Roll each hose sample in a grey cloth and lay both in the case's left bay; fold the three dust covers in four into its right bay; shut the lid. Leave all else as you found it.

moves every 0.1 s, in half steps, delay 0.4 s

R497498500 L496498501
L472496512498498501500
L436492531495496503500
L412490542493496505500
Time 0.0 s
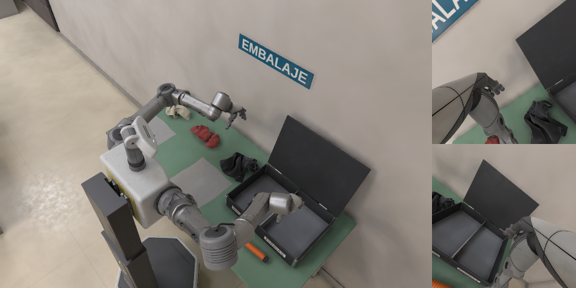C548 R583801421500600500573500568104t509490633i525612635m507613635r489613631e506720345 L536799555500600500427500432104t509510633i525388635m507387635r489387631e442774581

L405490545493496505500
L405490545493494507500e411472533
R497498500 L407492546493494507500e408462529
L408490543493494507500e409474523
L408490543492496506500e409486517
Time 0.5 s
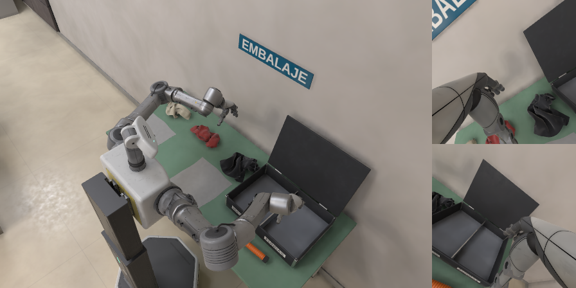C548 R583801422500600500573500568104t509490633i525612635m507613635r489613631e506720345 L520797562497600496429495430104t509510633i525388635m507387635r489387631e428775589

L407492546493496507500e410488512
L406490547493494507500
L407490546493494507500
L406490544493496507500
L408492543492496506500
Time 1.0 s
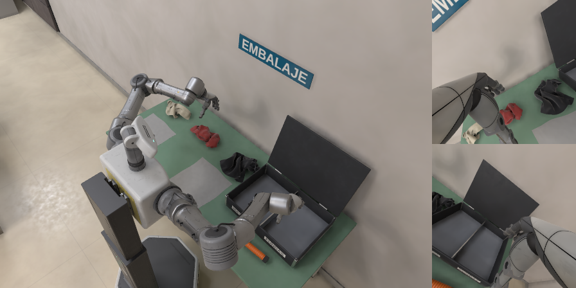C548 R583802422500600500573500568104t509490633i525612635m507613635r489613631e506720345 L495795574492599489433487427104t509510633i525388635m507387635r489387631e402768595

L409492545492494506500
L409490545493494507500
L409490545495494506500
L406492544495494506500
L408490543493496507500
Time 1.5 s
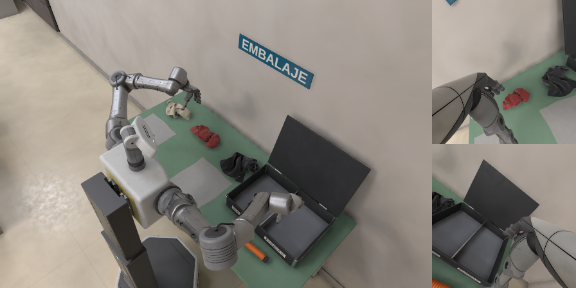C548 R583801422500600500573500568104t509490633i525612635m507613635r489613631e506720345 L469793586488598482438478425104t509510633i525388635m507387635r489387631e375764593

L410490542493496507500
L409492545495494506500
L409492545495494506500
L411490543495496506500
L408490543495494506500
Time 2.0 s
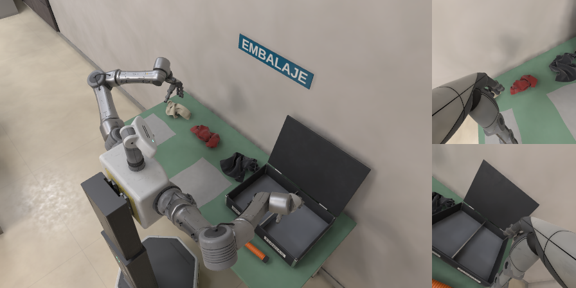C548 R583801422500600500573500568104t509490633i525612635m507613635r489613631e506720345 L444791598483595475443470424104t509510633i525388635m507387635r489387631e351757584

L408492543495494506500
L408492543493494507500
L411492543493496507500
L434492532496496505500
L471496511
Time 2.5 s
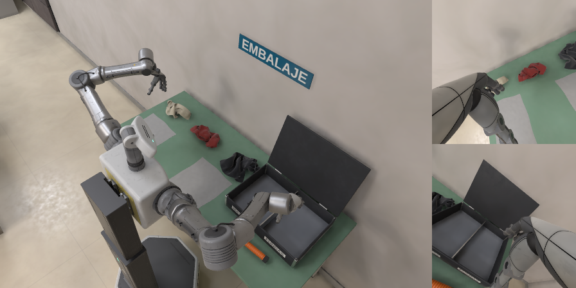C548 R583801422500600500573500568104t509490633i525612635m507613635r489613631e506720345 L419789610480593468449462423104t509510633i525388635m507387635r489387631e336748571

L494498499
hold
hold
hold
L498498497
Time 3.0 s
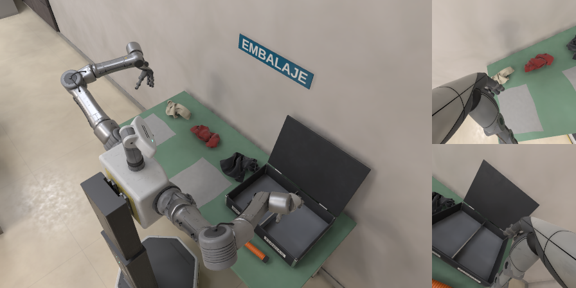C548 R583801422500600500573500568104t509490633i525612635m507613635r489613631e507720345 L406788617478591464452458423104t509510633i525388635m507387635r489387631e332745566

L497496495
hold
hold
hold
B495500500
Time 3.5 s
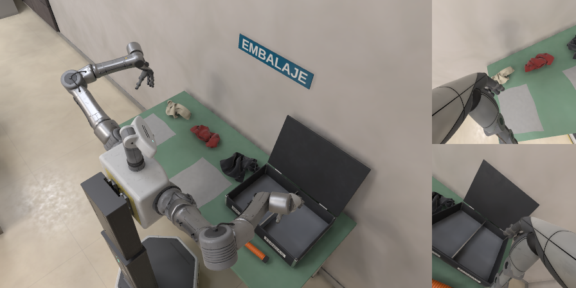C548 R583801422500600500573500568104t509490633i525612635m507613635r489613631e507720345 L406788617478591464452458423104t509510633i525388635m507387635r489387631e332745566

B483500500
B468500500
B456500500
B448500500
B446500500
B449500500
